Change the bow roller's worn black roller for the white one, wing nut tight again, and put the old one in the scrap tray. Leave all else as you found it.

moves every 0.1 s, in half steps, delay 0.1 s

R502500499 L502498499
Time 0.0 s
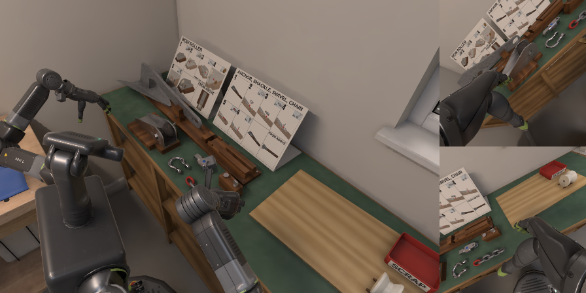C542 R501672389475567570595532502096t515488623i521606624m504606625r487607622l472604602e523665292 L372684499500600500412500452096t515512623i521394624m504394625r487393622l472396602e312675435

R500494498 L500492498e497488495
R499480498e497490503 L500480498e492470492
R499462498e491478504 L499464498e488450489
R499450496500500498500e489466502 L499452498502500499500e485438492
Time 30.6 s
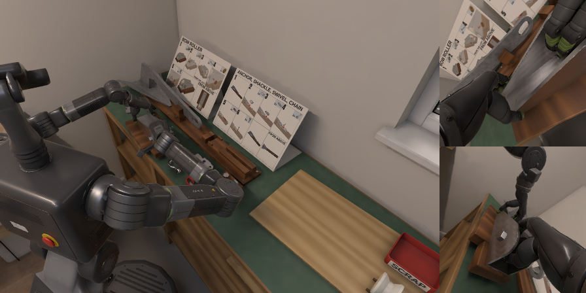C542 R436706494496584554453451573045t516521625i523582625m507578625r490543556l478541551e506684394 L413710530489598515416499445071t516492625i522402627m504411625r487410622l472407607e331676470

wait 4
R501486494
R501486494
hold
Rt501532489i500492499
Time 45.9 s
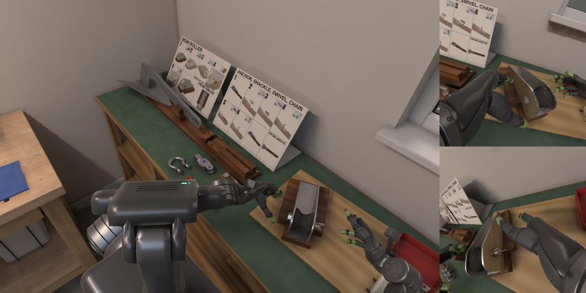C542 R597705379426542553565526571035t570591582i526637603m505646609r483624614l463593604e583696267 L550699399571565471462500407095t515508624i521398625m505398626r488398622l472398604e437708388

Rt490510493i499501500m500502498l494526485
Rt497494506i493479516m499478514r500494504l498505495
Rt495479513i490445528m499431516r502455516l502483510
Rt485465513i493421521m501403482r505414496l512441511
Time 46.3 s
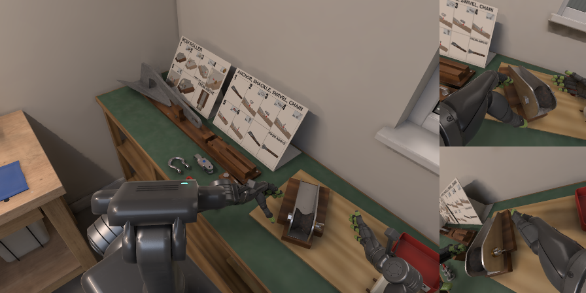C542 R597705379426542553565526571009t557595582i520618618m503621623r484624613l458614592e583696267 L550699399571565471462500407095t515508624i521398625m505398626r488398622l472398604e437708388

Rt472457503i498430506m503423455r506416459l519424480
Rt472462495i500459497m503465454r505450451l516442462
Rt481476493i500486497m501493478
Rt490488497i500495498m500499492
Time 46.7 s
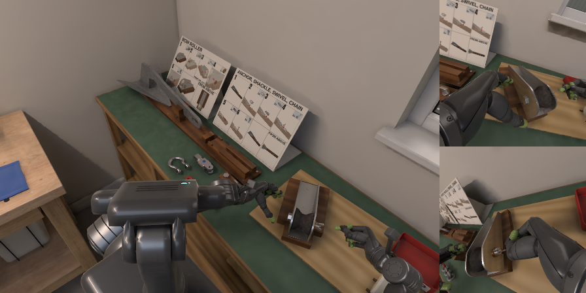C542 R597705379426542553565526571000t528548585i517551626m506544577r490540572l477538567e583696267 L550699399571565471462500407095t515508624i521398625m505398626r488398622l472398604e437708388

Rt496497497i500497499r500500494l501500494
Rt498498499m500500499l500501496 Lm499502500
Rt499499498 Lt500501500i499499499m499517498r500507500l500502501
Lt500502500i497497499m500543484r500533495l501518506
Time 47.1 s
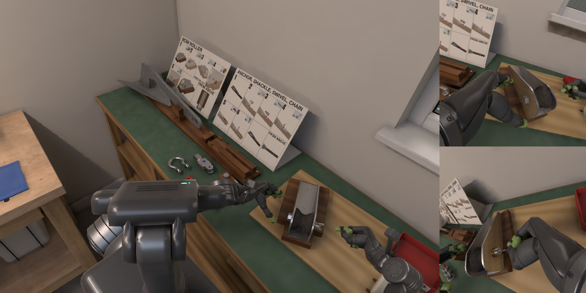C542 R597705379426542553565526571000t523544582i517547624m506544574r490540566l478539560e583696267 L550699399571565471462500407093t515509624i521399625m504402625r488399622l472398604e437708388

Rt499500498l500500499 Lt500503499i495496498m502553461r502559468l505550497
Ri500501500 Lm502538454r502551451l507560471
Rt499501499 Lm502516467r502526456l505540453
Rt499501500 Lt500501500i499497499l502514461
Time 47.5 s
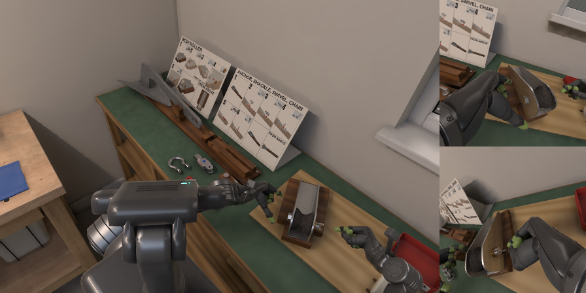C542 R597705379426542553565526571000t522544580i518546624m506544575r490540566l478539559e583696267 L550699399571565471462500407069t515511623i516398625m506456579r490460577l479462579e437708388

Ri500502501 Lm500501495l500500481
Lm500500498r501500498
Lr501500498l500499498
R496498501 L500498498t500493502i500503501r500499495
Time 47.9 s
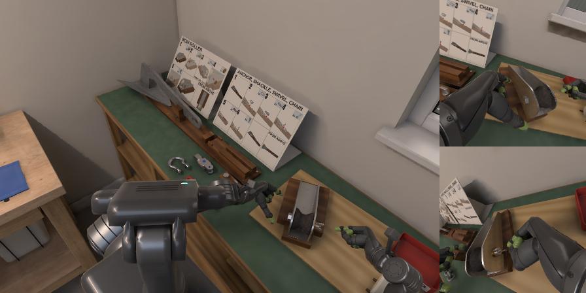C542 R597705379426542553565526571000t521544580i518547624m506544575r490540566l478539559e583696267 L550699399571565471462500407072t515512623i515394624m506457575r490460570l478462560e437708388

R486496513 L507504498i500504501
R477496527502500500500e500500518 L514510495t500491501i500507501
R472496532 L516512494t500490500i500507501
R469498525 L516512494t500495499i500509500
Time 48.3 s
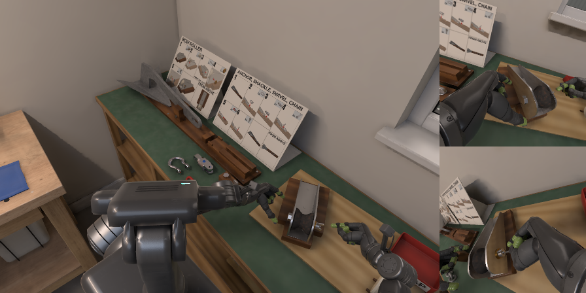C542 R594704383426541553565526571000t521544580i518548625m506544575r490540566l478539559e582696269 L552701398571565471462500407060t516504625i515401625m506456574r490459566l478461560e438709387

R469496519 L516512494t499493499i499512500
R470498511 L516512494t499489500i499512500
R480498505 L516512494t500486500i500512500
L516514494t500487500i500512500
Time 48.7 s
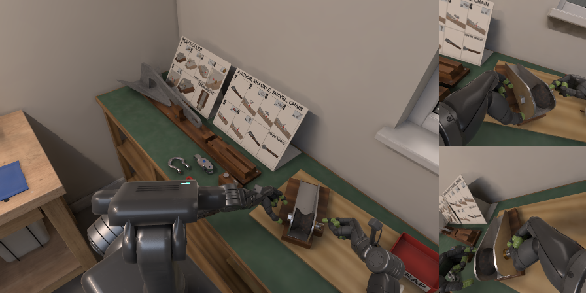C542 R588704386426541553565526571000t521544580i518548625m506544575r490540566l478539559e581698271 L556704397571565471462500407039t515490624i515416625m506456574r490459566l478461560e442711385

L516516492t500498500i500503500
L516516492t501489499i501512499m500500498r500500498l501500498
L518516492t500499500i500503500m500500499r500501500l501500500
L516516494t500497500m500500501r500500501
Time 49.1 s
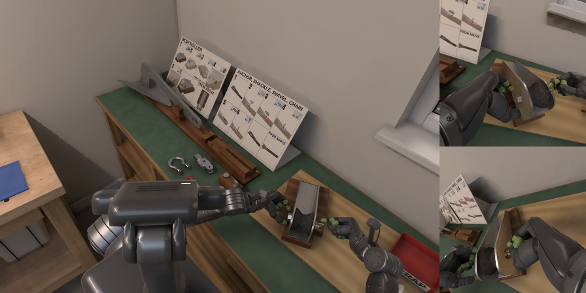C542 R588704387426541553565526571000t521544580i518548625m506544575r490540566l478539559e581698271 L559708396571565471462500407023t515480624i515428625m506456573r490460565l479461559e445712383

L510510494t500495499i500505499m500500501r500500501l500500501
Lt500499500i500499500
L501500496
Lt500499501i500501501
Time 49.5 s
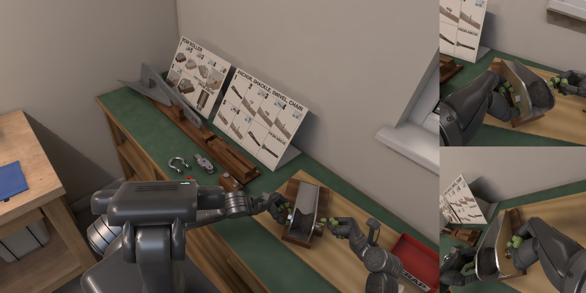C542 R588704387426541553565526571000t521544580i518548625m506544575r490540566l478539559e581698271 L560709395571565471463500407022t515479624i515427625m506457574r490460566l479461560e445713382

Lt500493501i500507501
Lt500489500i500511500
Lt500488500i501513500
Lt501493499i501509498
Lt502483495i503519494m500500497r500500497l500500498
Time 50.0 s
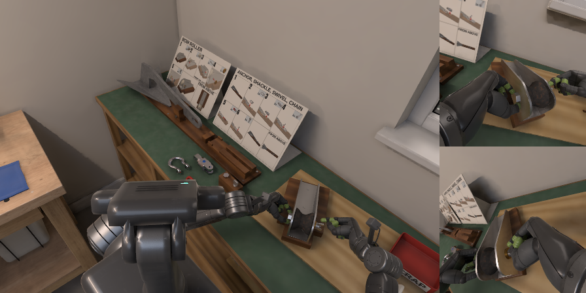C542 R588704387426541553565526571000t521544580i518548625m506544575r490540566l478539559e581698271 L560709396571565472463500407012t514472625i515433626m506457574r490460566l479461560e445713382

Lt503473489i505528488l501500497
Lt504471488i506529487m500500497r500500497
Lt503470487i505531486m500500497r500500497l501499497
Lm500500497r500500497
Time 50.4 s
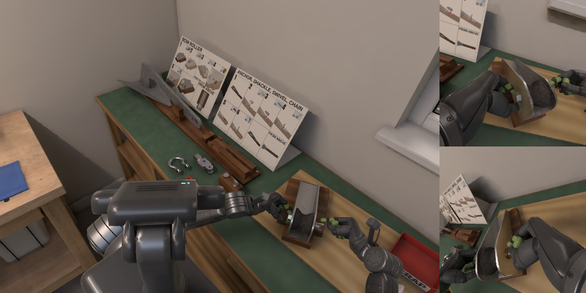C542 R588704387426541553565526571000t521544580i518548625m506544575r490540566l478539559e581698271 L560710396571565472463500407008t515469624i515436625m506456571r490460563l479461557e445713382

Lt503473490i505528489m500500497r500500497l500500498
Lt503471488i506531487m500500497r500500497l500500498
Lm500500497l500500498
Li505530487m500500497r500499497l500499498
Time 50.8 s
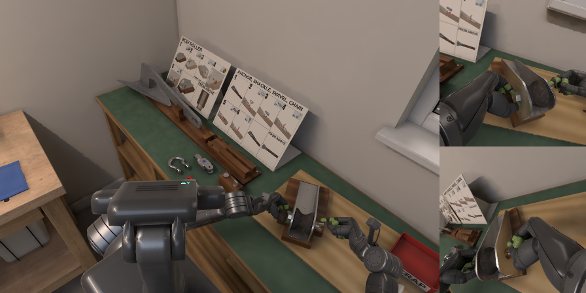C542 R588704387426541553565526571000t521544580i518548625m506544575r490540566l478539559e581698271 L560709395571565472463500407008t515469624i515436626m506456567r490460559l479460554e445713382

R498500493 Lt503472489i505529488m500500497l500499498
R494500484 L502496499
R492502475 L504496501
R491502471 L506494501t502473489i504527488m500499499r500499499l500499499
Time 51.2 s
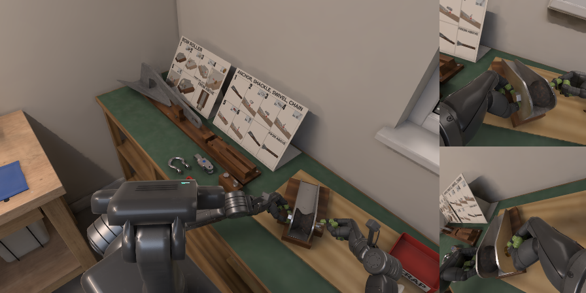C542 R587705384426541553565526571000t521544580i517549625m506544575r490540566l478539559e581698269 L560710396570565471463499407008t516470624i517437626m507456564r490459557l478459552e445713382

R493502478 L506494501
R495500486 L504494501500500498500
R499498496 Li505526489r499498499
Ri500498499 Lt504470489
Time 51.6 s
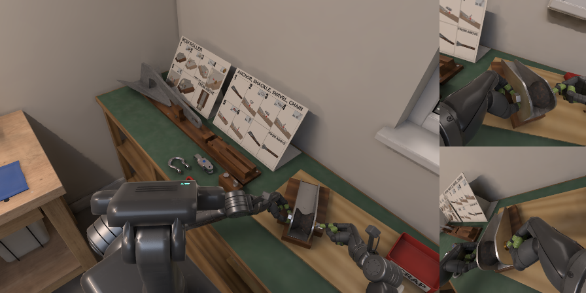C542 R586705381426541553565526571000t521544580i517549625m506544575r490540566l478539559e580699266 L561709396571565471463500407009t514471624i515438625m507455563r490458556l478458551e445713383

hold
R499500496i499498499
R496512485 L501496496
R494526476 L499496494
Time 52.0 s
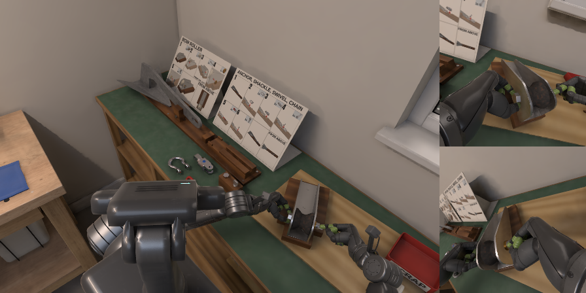C542 R586705381426541553565526571000t521544580i517546624m506544575r490540566l478539559e580699266 L561709396571565471463500407009t514471624i515438625m507455563r490457556l478458551e445713382

R496540481i499501500
R501544496
R508540518
R512530534i499502501 L501496496t504473489
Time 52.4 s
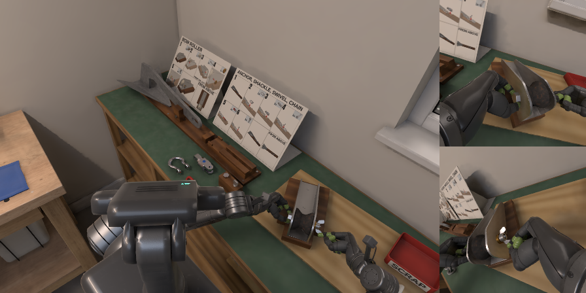C542 R586714380426541553565526572000t521544580i518545623m506544575r490540566l478539559e578702264 L560709396571565472463500407009t515470624i515437625m507455563r490457556l478458551e445713382

R516512543i499505502
R516492543500500500500i499503501
R514470536i499504501
R511458523i499503501
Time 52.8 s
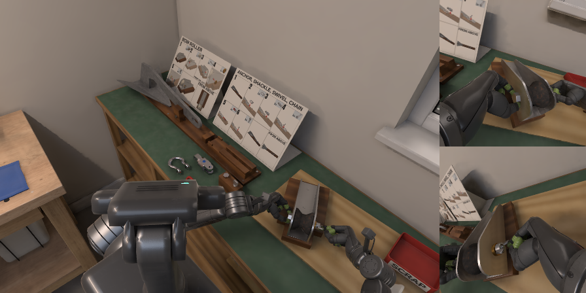C542 R589715387425541553565526572000t521544580i517546624m506544575r490540566l478539559e578701271 L560709396571565472463500407009t515470624i515437625m507455563r490457556l478458551e445713382

R502450507
R497450489i499504501
R489460469i499501500 Lt504472489
R484474457
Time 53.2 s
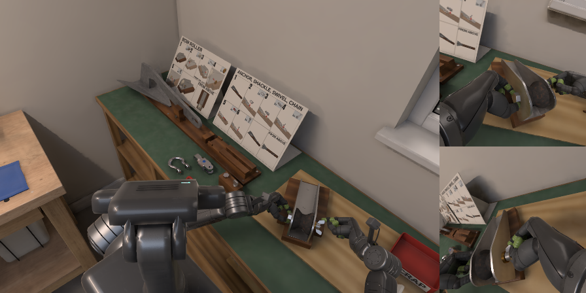C542 R589705387426541553565526572000t521544580i517550625m506544575r490540566l478539559e581698272 L560709396571565472463500407009t515470624i515437625m507455563r490457556l478458551e445713382

R483496453
R484514457
R488532466i499500500
R493542480
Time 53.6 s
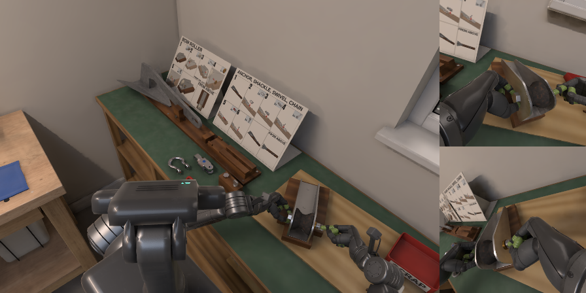C542 R586707379426541553565526571000t521544580i517549625m506544575r490540566l478539559e579700263 L560709396571565472463500407009t515470624i515437625m507455563r490457556l478458551e445713382

R500548500i499500500
R506544518
R512528534
R517512541
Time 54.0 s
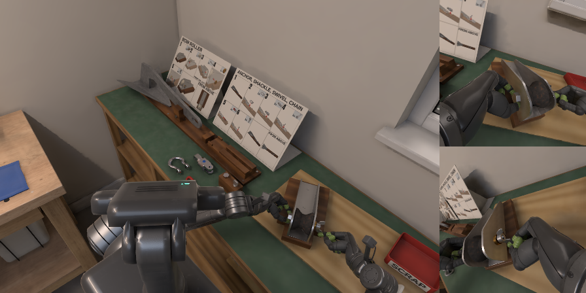C542 R587716381425541553565526572000t521544580i517547624m506544575r490540566l478539559e577702266 L560709396571565472463500407009t515470624i515437625m507455563r490457556l478458551e445713382

R518488544
R516472537
R509456523i499502500
R502452507i499502500
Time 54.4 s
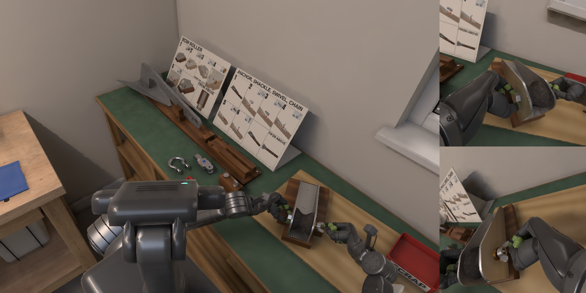C542 R590712389425541553565526572000t521544580i517549625m506544575r490540566l478539559e579699274 L560709396571565472463500407009t515470624i515437625m507455563r490457556l478458551e445713382

R495452486e518484486
R489460470i499503501
R484476457
R483494453
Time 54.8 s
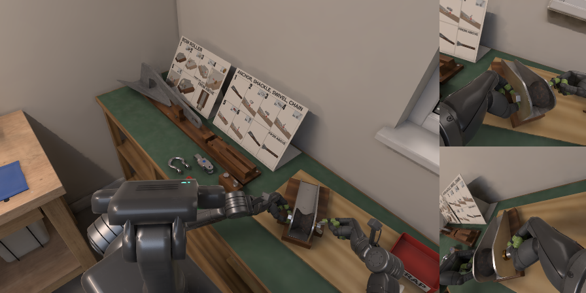C542 R588704385426541553565526572000t521544580i517551626m506544575r490540566l478539559e581697269 L560709396571565472463500407009t514470624i515437625m507455563r490457556l478458551e445713382

R486516457i500498499
R488532466
R492544482i500498499
R499548498
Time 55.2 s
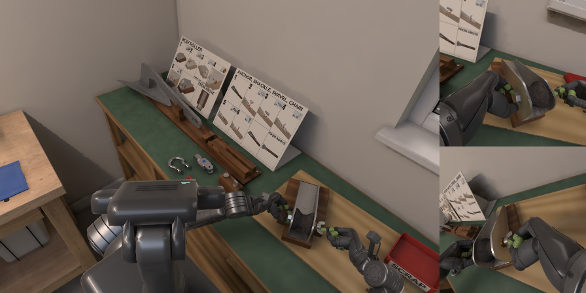C542 R586709379426540554565525572000t521544580i516556627m506544575r490540566l478539559e579700263 L560709396571565472463500407009t515470624i515437625m507455563r490457556l478458551e445713382

R505550514i500493498
R508548525i500493498 L501498496
R510540533i500495498
R510526535i499499499
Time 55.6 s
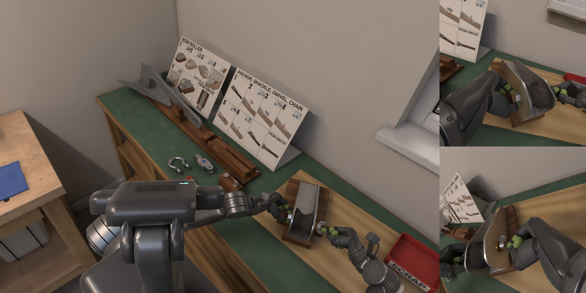C542 R589713384426539554565524572000t521544580i519538620m506544575r490540566l478539559e578700269 L560709395571565472463500407008t515469624i515436626m507455563r490457556l478458551e445713382

R509500531i498506503
R506476524i497511506
R502458511i497510505
R496450491i499504502
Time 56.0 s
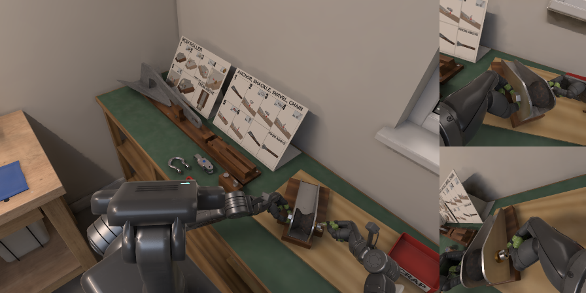C542 R590710389425541553565526572000t521544580i518545623m506544575r490540566l478539559e580698274 L560709396571565472463500407008t515469624i515437625m507455563r490457556l478458551e445713382

R491460469i499503501
R486474457
R483496453i500501500
R482514456
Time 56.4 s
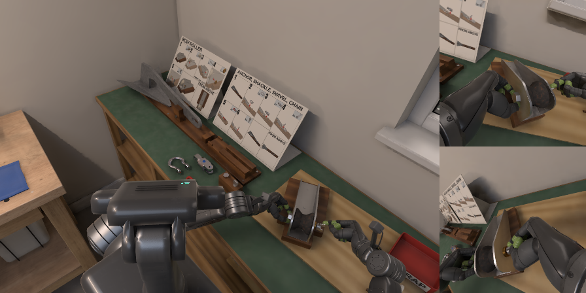C542 R589704383426541553565526571000t521544580i517548625m506544575r490540566l478539559e581698269 L560709396571565472463500407008t515469624i515437625m507455563r490457556l478458551e445713382

R487532468
R494542482i500502501
R502548500
R508542518
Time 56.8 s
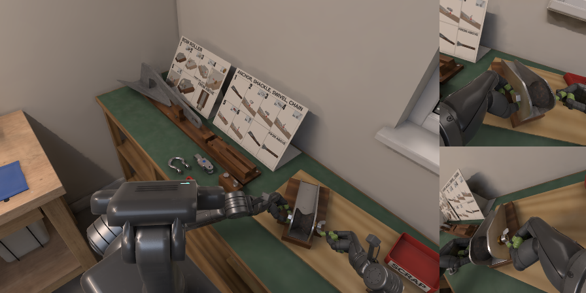C542 R587712378426541553565526572000t521544580i518547624m506544575r490540566l478539559e578701263 L560709395571565472463500407008t515469624i515436626m507455563r490457556l478458551e445713382

R512528534i499503501
R517510541
R516490543
R514472536
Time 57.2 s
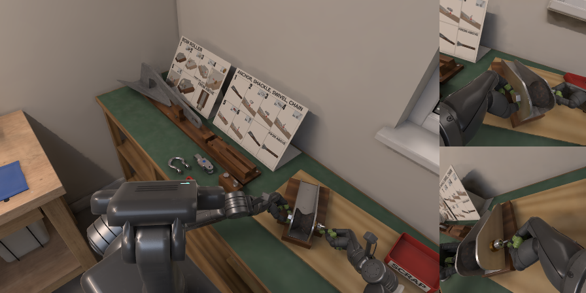C542 R589716384425541553565526572000t521544580i517547624m506544575r490540566l478539559e578701269 L560709395571565472463500407009t515469624i515437626m507455563r490457556l478458551e445713382

R509458523
R502450507
R495452486
R489460470
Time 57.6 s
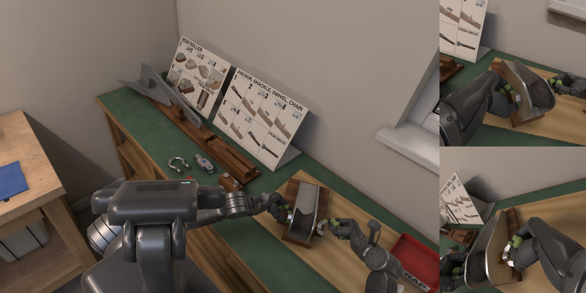C542 R591708388425541553565526572000t521544580i517551625m506544575r490540566l478539559e580698274 L560709396571565472463500407009t515469624i515437625m507455563r490457556l478458551e445713382

R483476459i500498499e509500455
R481494452i500497499
R484518457i500497499
R488532466i500496499
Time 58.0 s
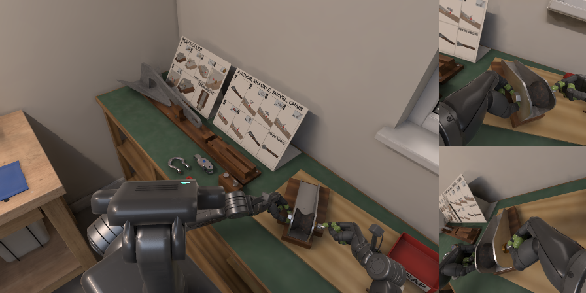C542 R587706380426541553565526571000t521544580i517551626m506544575r490540566l478539559e581698264 L560709395571565472463500407008t515469624i515437626m507455563r490457556l478458551e445713382

R494544484i501495498
R500548498i500497499
R508542518i500499500
R512530534
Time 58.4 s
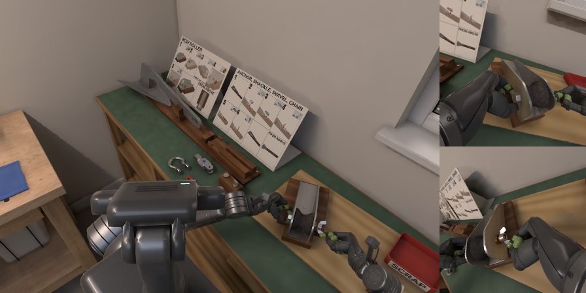C542 R587715379425541553565526572000t521544580i518545623m506544575r490540566l478539559e578701264 L560709395571565472463500407008t515469624i515436626m507455563r490457556l478458551e445713382

R516508543
R516490545
R514470536i500502501
R509458523
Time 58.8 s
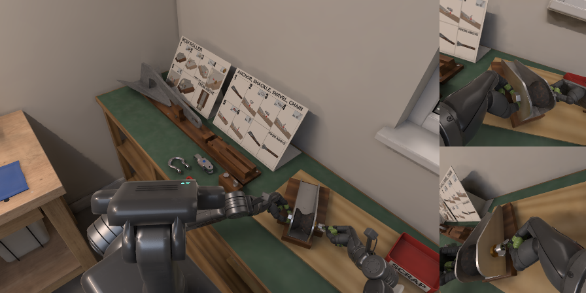C542 R590714388425541553565526572000t521544580i518546624m506544575r490540566l478539559e579699273 L560709396571565472463500407008t515469624i515437625m507455563r490457556l478458551e445713382

R502452500
R495454486
R496472485
hold
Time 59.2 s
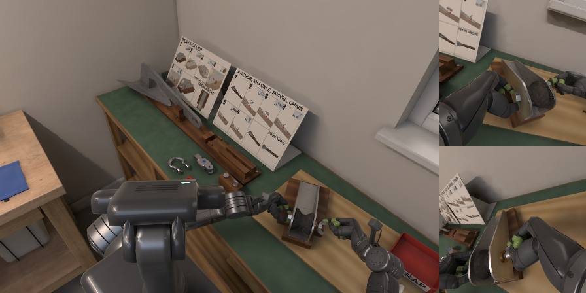C542 R590706387426541553565526572000t521544580i518547624m506544575r490540566l478539559e581697272 L560709395571565472463500407008t515469624i515436626m507455563r490457556l478458551e445713382

hold
hold
R512496495
R526496488
R537494476
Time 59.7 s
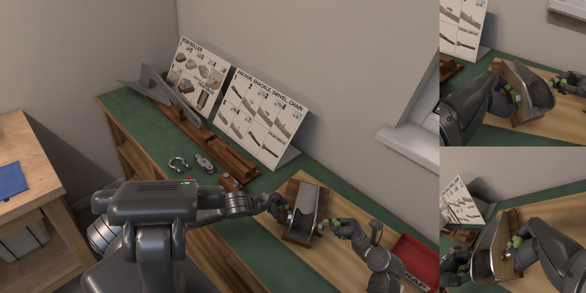C542 R592706386426541553565526572000t521544580i518547624m506544575r490540566l478539559e582696272 L560709395571565472463500407008t515469624i515437626m507455563r490457556l478458551e445713382

R537492468
R531490464
R522490468
R509494482
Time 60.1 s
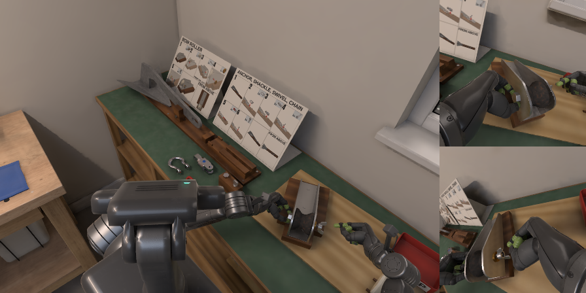C542 R599705381426541553565526572000t521544580i518547624m506544575r490540566l478539559e583695268 L560709395571565472463500407008t515469624i515437626m507455563r490457556l478458551e445713382

hold
hold
hold
Rt500500502i499504501
Rt499498518i498518504
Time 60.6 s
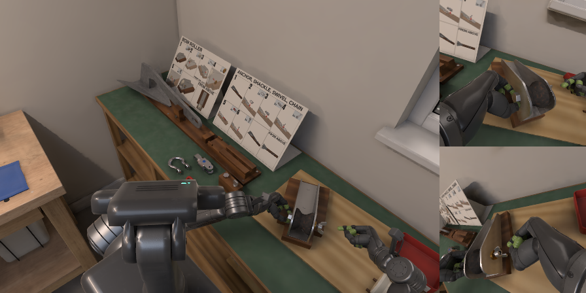C542 R599704379426541553565526572000t521544580i518547624m506544575r490540566l478539559e584695268 L560709395571565472463500407008t515469624i515437626m507455563r490457556l478458551e445713382

Rt496481538i497535504
Rt495458540i498544500l501500500
Rt495448524i500538496
Rt497461506i500522496
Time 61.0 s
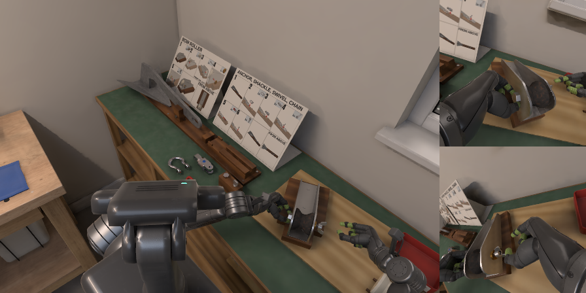C542 R599704379426541553565526572045t516508625i515593627m506544575r490540566l478539559e584695268 L560709395571565472463500407008t515469624i515437626m507455563r490457556l478458551e445713382

Rt499482499i500513497
Rt500494499
Rt500497499 Lt505472489
hold
R499498498500498500500t500505501i500497501
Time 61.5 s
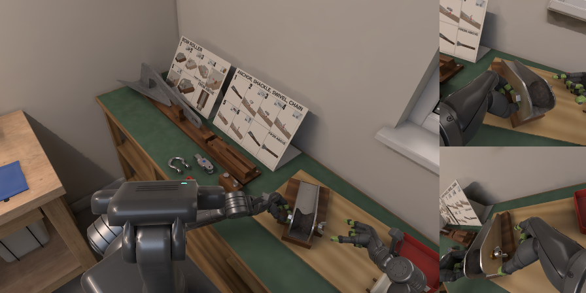C542 R599704379426541553565526572070t515489623i515604624m506544575r490540566l478539559e584695268 L560709395571565472463500407008t515469624i515437626m507455563r490457556l478458551e445713382

R495496503494494499500t500508502
R492494506488490497500t500512503i500493502m500500497r500501498l501501498
R491494510487486495500t500507500i500496500m500500499r500501500l501500500
R489496510485486494500t500507500i500492500
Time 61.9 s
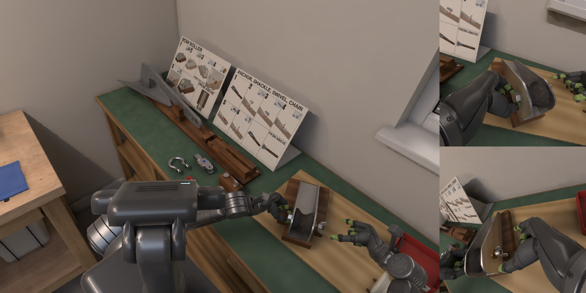C542 R598704380424544547562529573058t515498625i515598626m506544573r490540565l479539559e585692271 L560709395571565472463500407008t515469624i515437626m507455563r490457556l478458551e445713382

R489496510484486496500t500507499i500494499m500500502r500500501
R489496510484486496500t500510500m500500501
R489494510485484494500t500510500i500493499
R489494510485484494500t500510500i500490500
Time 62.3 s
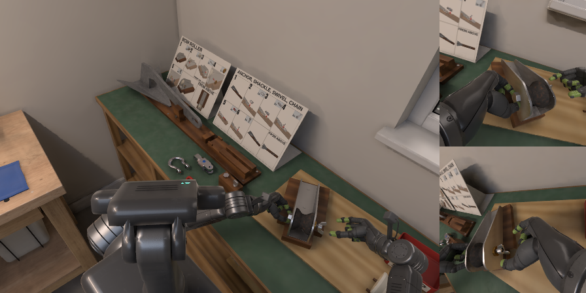C542 R596704382421551534555535576044t515508625i515590626m506544574r490540566l479539559e588687278 L560709395571565472463500407008t515469624i515437626m507455563r490457556l478458551e445713382

R487496509485486494500t500509500i500489500
R487498509487488495500t500509500i500488500
R485498509491490496500t500509500i500488500
R481500510t500509500i500488500
